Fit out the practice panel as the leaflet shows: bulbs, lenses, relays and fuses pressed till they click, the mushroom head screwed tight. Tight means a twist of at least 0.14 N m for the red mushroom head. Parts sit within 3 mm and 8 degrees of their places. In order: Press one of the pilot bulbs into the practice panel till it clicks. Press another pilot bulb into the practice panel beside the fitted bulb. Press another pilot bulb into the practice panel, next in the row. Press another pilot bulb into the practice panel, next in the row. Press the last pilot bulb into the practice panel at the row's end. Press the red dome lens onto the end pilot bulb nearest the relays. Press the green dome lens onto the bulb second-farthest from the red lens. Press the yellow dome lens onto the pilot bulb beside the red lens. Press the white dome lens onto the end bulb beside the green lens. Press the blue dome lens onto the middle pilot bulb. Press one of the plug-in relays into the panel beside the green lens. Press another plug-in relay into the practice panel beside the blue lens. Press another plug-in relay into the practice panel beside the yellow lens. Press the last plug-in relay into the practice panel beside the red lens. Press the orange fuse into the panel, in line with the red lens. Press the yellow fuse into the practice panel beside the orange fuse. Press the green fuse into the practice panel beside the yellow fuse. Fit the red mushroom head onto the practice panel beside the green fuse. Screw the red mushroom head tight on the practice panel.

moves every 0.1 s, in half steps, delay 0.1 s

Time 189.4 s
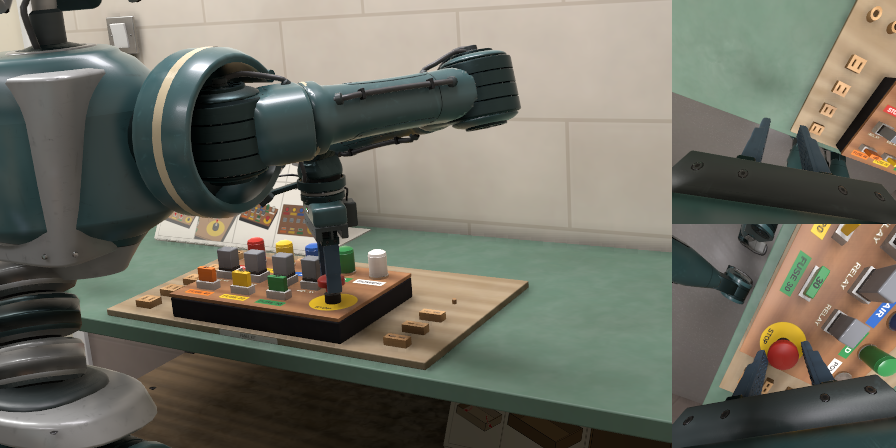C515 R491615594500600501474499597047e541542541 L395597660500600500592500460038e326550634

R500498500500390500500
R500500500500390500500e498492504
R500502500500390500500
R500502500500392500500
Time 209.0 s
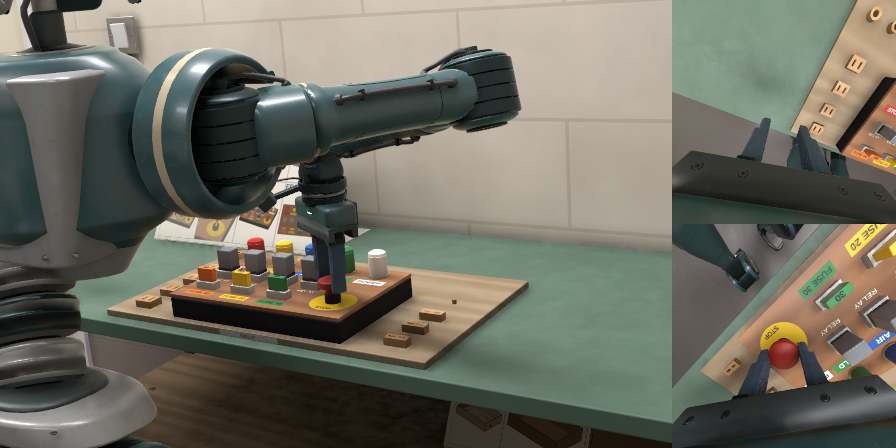C515 R491616594499600501458499591038e541543541 L395597660500600500592500460038e326549634

hold
R500500500500502500511
hold
hold
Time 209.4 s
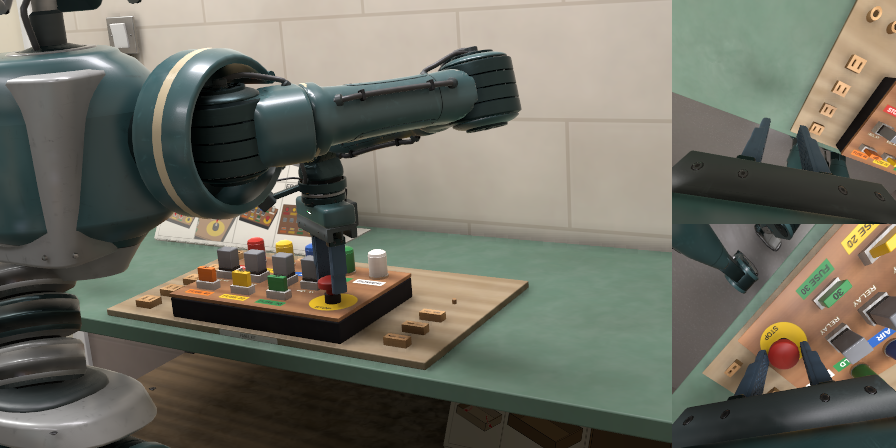C515 R491616594499600501460499592049e541543541 L395597660500600500592500460038e326549634

hold
R500498500
R500486500
R500470500
R500446500
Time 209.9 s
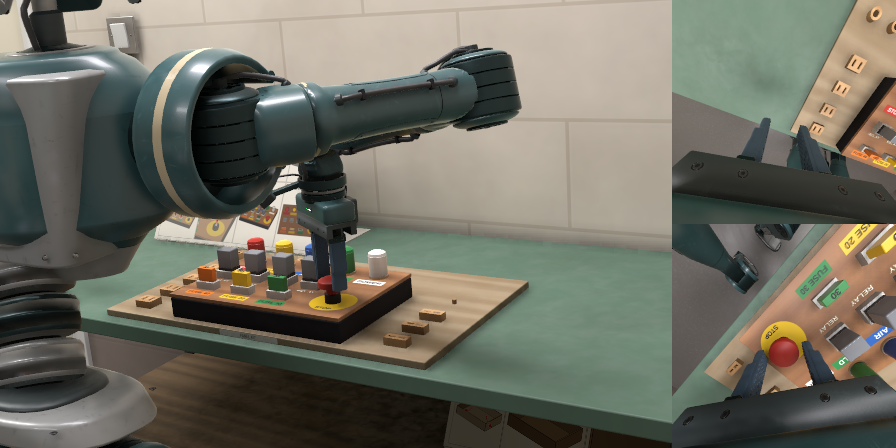C515 R491615594499600501460499592049e541542540 L395597660500600500592500460038e326549634

R502426498500500500531
R510418488
R518420474
R527430456
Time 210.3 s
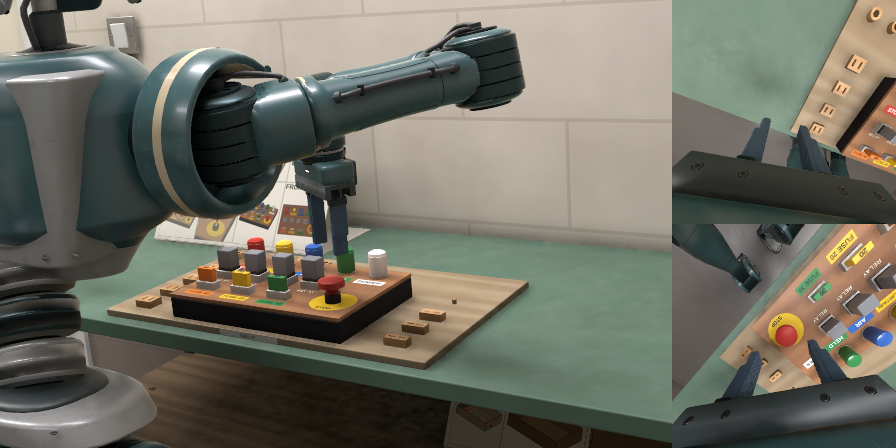C515 R491601593499600501460499592064e542536537 L395597660500600500592500460038e326549634

R535446442
R541466433
R541482433
R531496450
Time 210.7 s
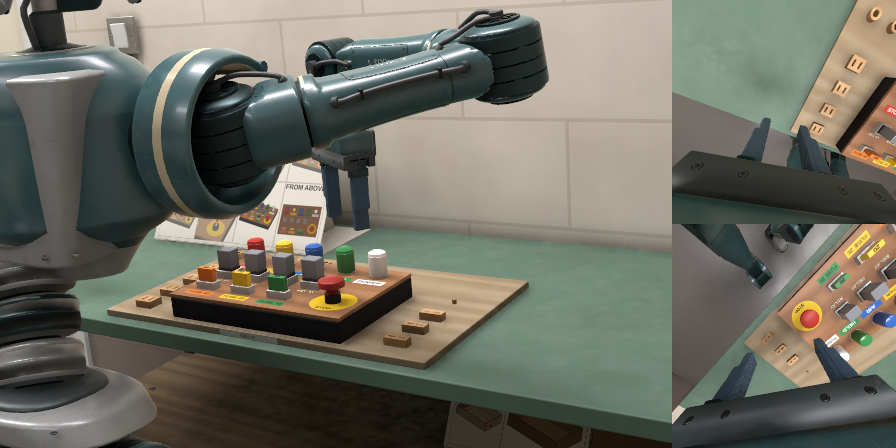C515 R500588579499600501460499592080e545532522 L395597660500600500592500460038e326549634

R520504468
R510504484e502498478
hold
hold
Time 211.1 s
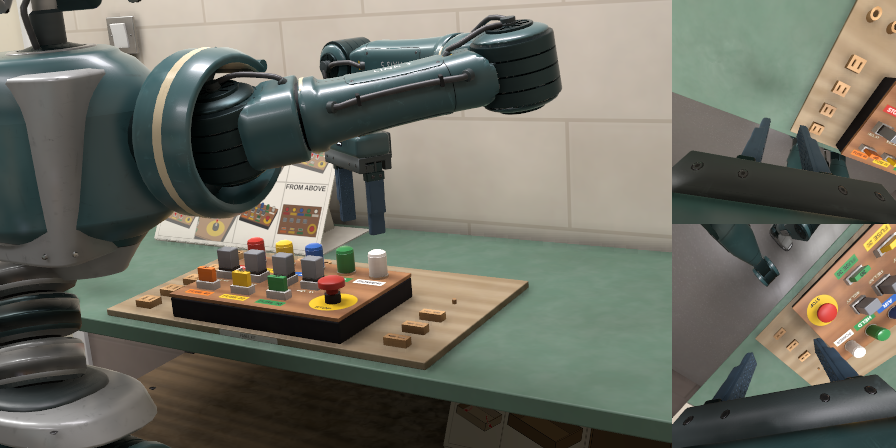C515 R504588573499600501460499592080e547533511 L395596660500600500592500460038e326549634

hold
hold
hold
hold
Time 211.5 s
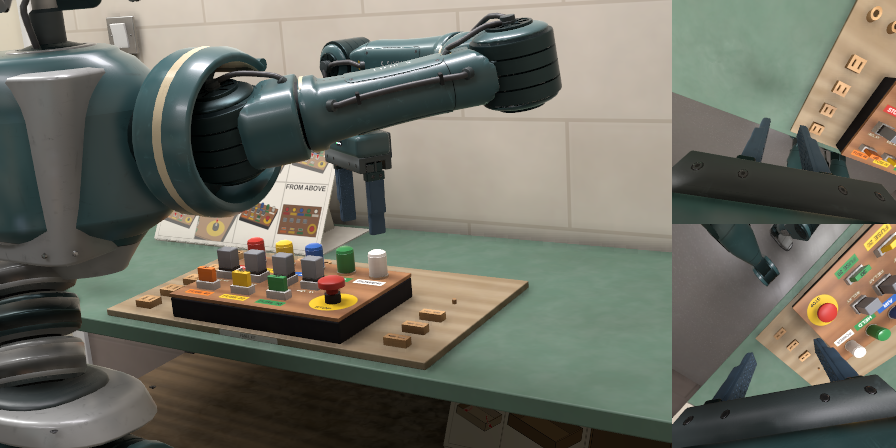C515 R504588573499600501460499592080e547532511 L395597660500600500592500460038e326549634

hold
hold
hold
hold
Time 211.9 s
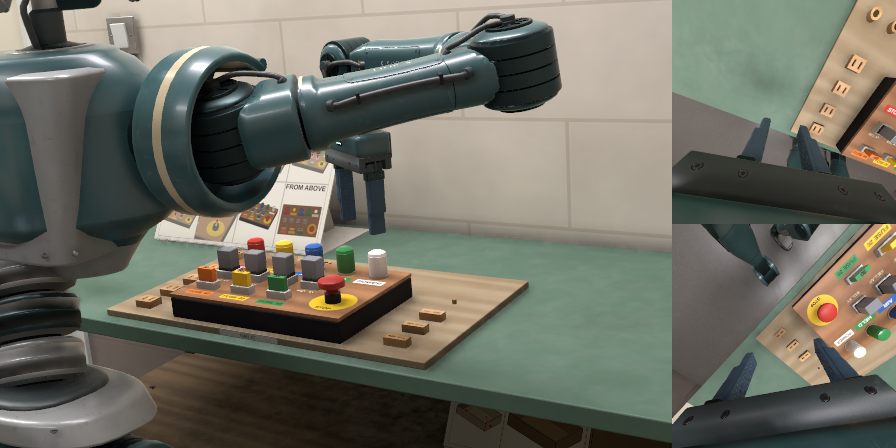C515 R504588573499600501460499592080e547532511 L395597660500600500592500460038e326549634

done
